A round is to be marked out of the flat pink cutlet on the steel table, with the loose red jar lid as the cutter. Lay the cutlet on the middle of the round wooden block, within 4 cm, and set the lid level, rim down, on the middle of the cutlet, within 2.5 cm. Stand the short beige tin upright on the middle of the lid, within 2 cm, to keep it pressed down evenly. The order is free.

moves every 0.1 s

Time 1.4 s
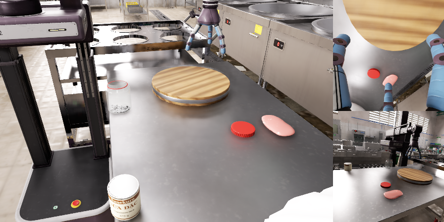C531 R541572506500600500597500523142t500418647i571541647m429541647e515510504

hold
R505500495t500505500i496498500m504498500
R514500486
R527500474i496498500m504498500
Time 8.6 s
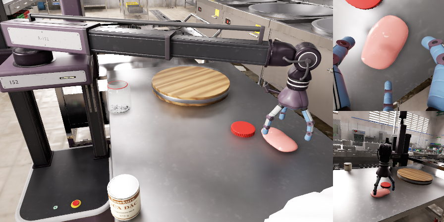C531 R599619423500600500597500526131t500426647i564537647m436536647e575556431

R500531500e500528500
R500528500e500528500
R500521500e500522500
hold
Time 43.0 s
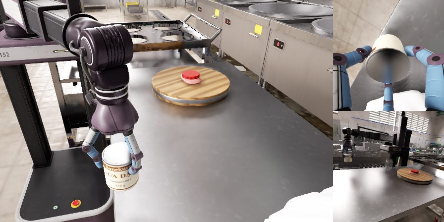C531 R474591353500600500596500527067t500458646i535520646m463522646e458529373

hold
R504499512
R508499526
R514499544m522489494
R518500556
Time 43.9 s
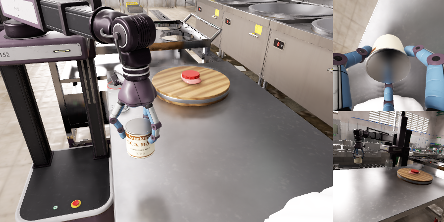C531 R483591383500600499596500527067t500459646i535520646m463522646e465529400

R521500566
R521500565
R520500565
R520500565
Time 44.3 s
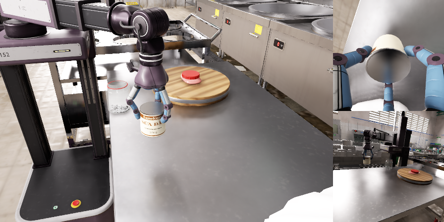C531 R490591405500600499596500527067t500459646i535520646m463522646e469529420

R521500565
R521500565
R521500565
R521500566
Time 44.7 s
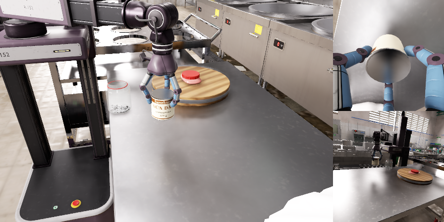C531 R497591428500600499596500527067t500459646i535520646m463522646e474529440

R521500566
R521500566
R520500565
R520500565i478489493m522488494
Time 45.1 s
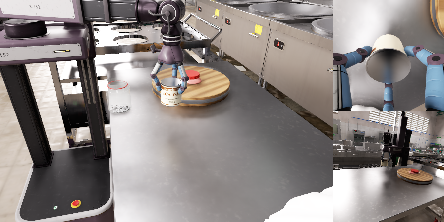C531 R504591451500600499596500527067t500459646i535520646m463522646e480529459

R521500565
R521500565
R521500565
R520500565
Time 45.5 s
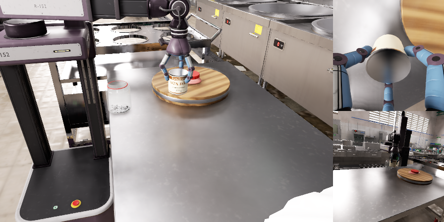C531 R511591474500600499596500527067t500459646i535520646m463522646e486529478

R521500565
R521500565
R521500565
R520500566
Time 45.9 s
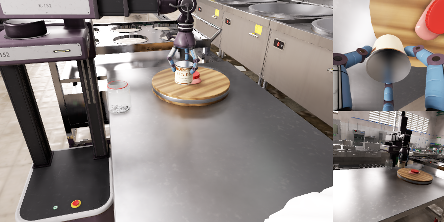C531 R518591497500600499596500527067t500459646i535520646m463522646e493529497

R520499566
R520500565
R519500560
R517500553
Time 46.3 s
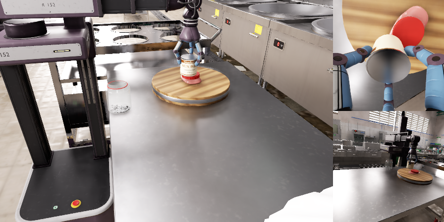C531 R524591519500600499596500527067t500459646i535520646m463522646e499529516

R513499540
R509499528
R505499515
hold
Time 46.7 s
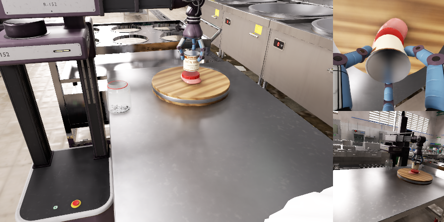C531 R528591531500600500596500527067t500459646i535520646m463522646e503529526

R500500502
hold
hold
R500502500e500504500
R500508500e500510500
